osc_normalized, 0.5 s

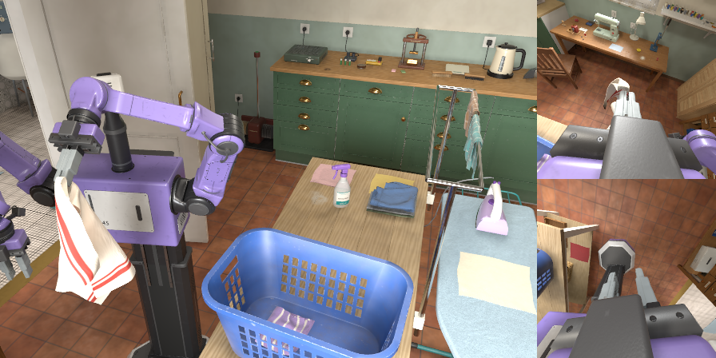R 405 -166 1210, -2 5 -100, 22 -97 -6, 33. L 464 74 1548, 85 -3 -53, -3 -100 0, 2. Base. Camera 1197 578 2032, -84 -9 -53, -11 99 -1

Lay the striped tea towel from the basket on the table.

[0.000, 0.000, 0.000, 0.000, 0.000, 0.000, 0.30, 0.000, 0.000, 0.000, 0.000, 0.000, 0.000, 0.99, -0.638, -0.001, 0.005]
